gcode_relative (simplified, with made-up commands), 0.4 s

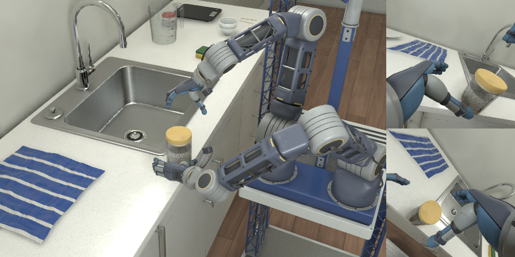R 370 -391 236, -1 1 -100, 9 -100 -1, 81, tips 13 -20 98, 17 99 99, 3 100 100, -11 100 97. L 474 -374 112, -83 -42 -37, -46 89 0, 81, tips 13 20 98, 18 -99 99, 4 -99 100, -10 -99 97. Camera 1443 168 1019, -73 -36 -58, -45 89 0

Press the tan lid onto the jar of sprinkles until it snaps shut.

M2
